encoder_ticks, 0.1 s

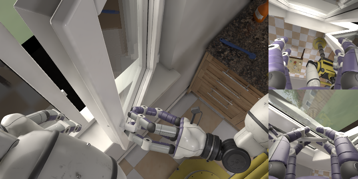R joints 152 2 -102 121 -140 64 89, 527 275 1464, 81 58 0, 34 -47 -81, 22, tips 29 -25 233, 29 23 233, -29 24 233, -29 -23 233. L joints 163 -4 141 53 15 115 -96, 551 551 1608, 0 0 -100, 42 -91 0, 202, tips 29 117 235, 29 -117 234, -29 -117 234, -29 117 234. Torso joints 614. Camera 350 366 2254, 32 -18 -93, -57 -82 -3
3773,2076,889,3430,455,2779,3062,22,29,-25,233,29,23,233,-29,24,233,-29,-23,233,3906,2008,3651,2652,2213,3358,951,202,29,117,235,29,-117,234,-29,-117,234,-29,117,234,614

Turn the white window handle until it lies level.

3778,2097,881,3434,453,2760,2951,4,29,-14,230,29,8,228,-29,8,228,-29,-8,228,3904,2005,3652,2651,2215,3359,954,202,29,117,235,29,-117,234,-29,-117,234,-29,117,234,615
